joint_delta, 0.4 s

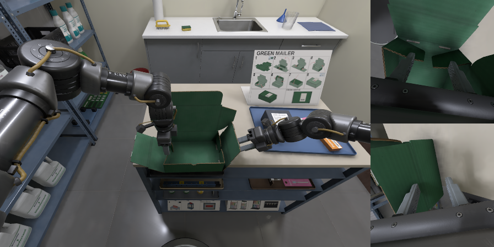R joints 75 55 -103 99 -28 21 -43, 508 -220 957, 9 77 -64, 2 -64 -77, 52. L joints 96 8 -115 93 -65 3 85, 514 73 962, 3 -1 -100, 100 0 3, 67. Torso joints 830. Base. Head 0 48. Camera 126 -2 1524, 67 0 -74, 0 -100 0

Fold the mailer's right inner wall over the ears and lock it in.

R506492482510525480513504 L491497493490502500493502 T498 B500500500
